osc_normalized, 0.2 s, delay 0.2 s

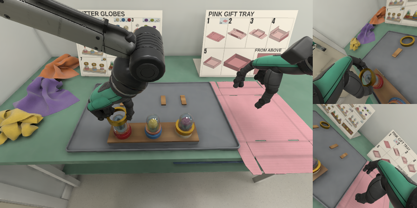R 452 -260 165, 0 0 -100, 98 19 0, 69, tips 15 5 124, 24 89 125, 6 89 126, -10 40 66, -22 40 59. L 407 108 126, 1 -2 -100, -25 -97 1, 51, tips 15 -14 124, 24 -80 126, 6 -80 125, -10 -43 56, -22 -42 51. Base. Head 0 35. Camera 180 0 415, 68 0 -74, 0 -100 0

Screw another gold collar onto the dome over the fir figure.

[0.000, 0.000, 0.000, 0.000, 0.000, 0.000, -0.44, 0.000, 0.000, 0.000, 0.000, 0.000, 0.000, 0.000, 0.000, 0.000, 0.000, 0.000, 0.000, 0.000, 0.000, 0.000, 0.000, 0.004, -0.071, 0.001, 0.014, 0.001, 0.26, 0.000, 0.000, 0.000, 0.000, 0.000, 0.000, 0.000, 0.000, 0.000, 0.000, 0.000, 0.000, 0.000, 0.000, 0.000, 0.000, 0.000, 0.000, 0.000, 0.000]
